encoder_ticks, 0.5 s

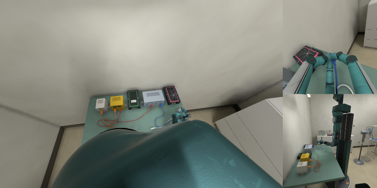R joints 102 -2 80 116 -55 29, 119 -488 84, 22 -92 -32, -65 11 -75, 0, tips 0 -3 149, 10 6 151, -9 5 150. Torso joints 721. Base. Head -38 57. Camera 85 -43 783, 43 -33 -84, -61 -79 0
3211,2030,2954,3371,1420,2373,0,0,-3,149,10,6,151,-9,5,150,721,0,0,2048,1617,2697

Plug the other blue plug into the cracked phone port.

3233,2105,2866,3169,1197,2171,11,0,12,139,-13,-7,134,13,-7,134,721,0,0,2048,1617,2697
